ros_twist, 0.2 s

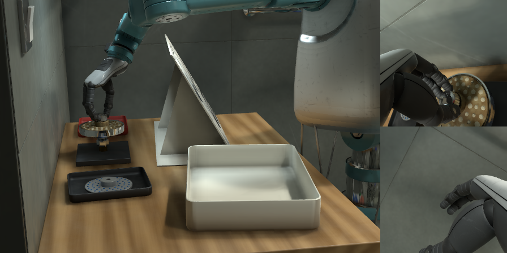R 402 -229 49, 54 1 -84, 78 -38 50, 70, tips 15 4 125, 21 89 125, 4 90 125. L 415 541 110, 0 0 -100, 18 -98 0, 21, tips 16 -29 124, 22 -64 125, 4 -65 125. Base. Camera -837 1308 465, 74 -62 -26, -65 -76 -2

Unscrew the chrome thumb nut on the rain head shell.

right_twist: {linear: {x: 0.000, y: 0.000, z: 0.000}, angular: {x: 0.00, y: 0.00, z: 0.00}}
right_gripper: {position: 0.070}
right_thumb: {thumb_x: 0.000, thumb_y: 0.000, thumb_z: 0.000}
right_index: {index_x: 0.000, index_y: 0.000, index_z: 0.000}
right_middle: {middle_x: 0.000, middle_y: 0.000, middle_z: 0.000}
left_twist: {linear: {x: 0.001, y: 0.002, z: 0.000}, angular: {x: 0.01, y: 0.00, z: 1.68}}
left_gripper: {position: 0.006}
left_thumb: {thumb_x: 0.000, thumb_y: 0.000, thumb_z: 0.000}
left_index: {index_x: 0.000, index_y: 0.000, index_z: 0.000}
left_middle: {middle_x: 0.000, middle_y: 0.000, middle_z: 0.000}
cmd_vel: {linear: {x: 0.000, y: 0.000}, angular: {z: 0.00}}
